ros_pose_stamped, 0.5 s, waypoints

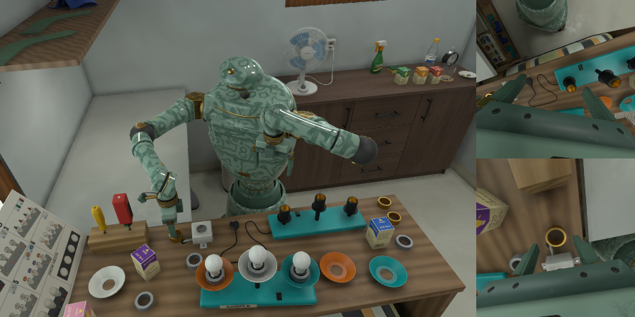R 612 -83 68, 0 -1 -100, -85 -53 0, 67. L 362 196 225, 0 0 -100, 0 100 0, 110. Base. Camera 1208 458 949, -72 -33 -61, -40 92 -3
right_pose: {position: {x: 0.6124, y: -0.0834, z: 0.0676}, orientation: {x: 0.876, y: -0.483, z: 0.005, w: 0.005}}
right_gripper: {position: 0.0670}
left_pose: {position: {x: 0.3622, y: 0.1963, z: 0.2248}, orientation: {x: 0.000, y: -1.000, z: 0.000, w: 0.001}}
left_gripper: {position: 0.1100}
base: {forward: 0.0000, left: 0.0000, turn_left: 0.000}

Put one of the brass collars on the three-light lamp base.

right_pose: {position: {x: 0.6112, y: -0.0813, z: 0.0322}, orientation: {x: 0.876, y: -0.483, z: 0.001, w: 0.002}}
right_gripper: {position: 0.0590}
left_pose: {position: {x: 0.3622, y: 0.1963, z: 0.2248}, orientation: {x: 0.000, y: -1.000, z: 0.000, w: 0.000}}
